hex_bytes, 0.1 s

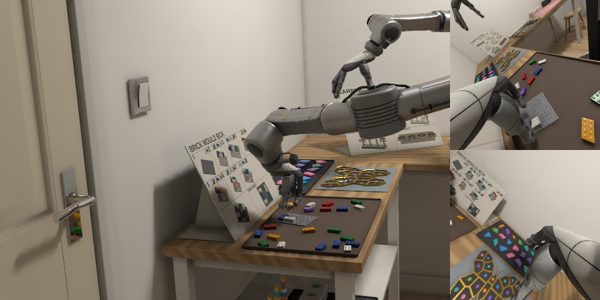R 427 231 2014, 0 100 0, -97 0 23, 104, tips 9 -10 133, 25 112 135, 7 113 135, -11 113 131. L 154 483 1577, 0 100 0, -57 -1 -82, 13, tips 16 -29 122, 18 -70 124, 7 -46 78, -10 -44 71. Camera 528, -1 19 98, 100 6 0

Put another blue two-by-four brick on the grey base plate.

7FF80180080080080000080080080080080080080080080080080080088D7237AC7F1810761E37800800800800800800800800800800800800
